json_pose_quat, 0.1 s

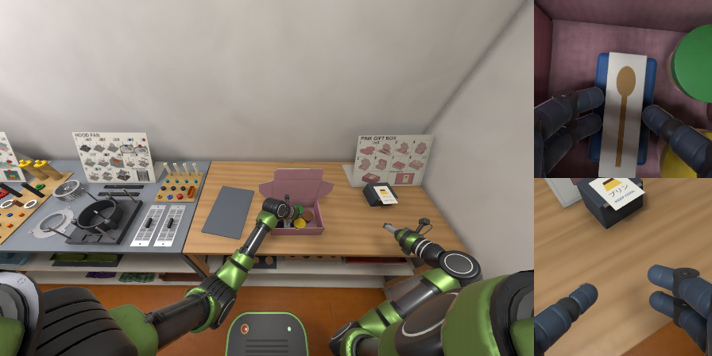R 425 -508 192, 67 -32 -67, -47 -88 -5, 40, tips 0 -29 145, 12 28 147, -12 28 146. L 561 -99 41, 34 1 -94, 1 -100 0, 31, tips 0 24 145, 12 -24 146, -12 -24 146. Base. Head 0 48. Camera 112 -2 838, 67 0 -74, 0 -100 0
{"right": {"position": [0.425, -0.508, 0.192], "rotation": [0.076, 0.884, -0.232, 0.398], "gripper": 0.040, "thumb": [0.000, -0.029, 0.145], "index": [0.012, 0.028, 0.147], "middle": [-0.012, 0.028, 0.146]}, "left": {"position": [0.561, -0.099, 0.041], "rotation": [0.003, -0.985, -0.005, -0.175], "gripper": 0.031, "thumb": [0.000, 0.024, 0.145], "index": [0.012, -0.024, 0.146], "middle": [-0.012, -0.024, 0.146]}, "base": [0.000, 0.000, 0.000], "head": [0.001, 0.837]}

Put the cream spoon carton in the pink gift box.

{"right": {"thumb": [0.000, -0.029, 0.146]}, "left": {"position": [0.561, -0.099, 0.069], "rotation": [0.002, -0.984, -0.005, -0.176], "gripper": 0.035, "thumb": [0.000, 0.026, 0.145], "index": [0.012, -0.025, 0.147], "middle": [-0.012, -0.026, 0.146]}, "head": [0.003, 0.838]}
